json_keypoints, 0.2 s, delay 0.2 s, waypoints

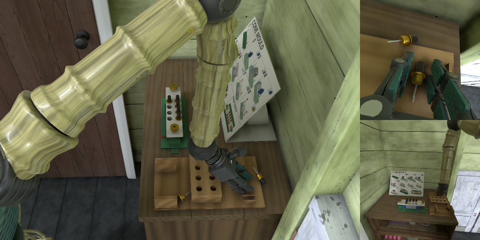R 499 -649 858, 16 -60 -78, -96 -26 0, 33. Base. Camera -162 -662 1852, 63 22 -74, 33 -94 0
{"arm": {"points": [479.0, -576.5, 951.6, 524.1, -641.7, 857.8, 473.2, -655.6, 857.8]}, "base": [0.0, 0.0, 0.000]}

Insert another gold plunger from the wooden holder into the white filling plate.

{"arm": {"points": [479.1, -577.2, 950.3, 516.7, -644.7, 856.7, 481.1, -654.5, 856.6]}, "base": [0.0, 0.0, -0.001]}
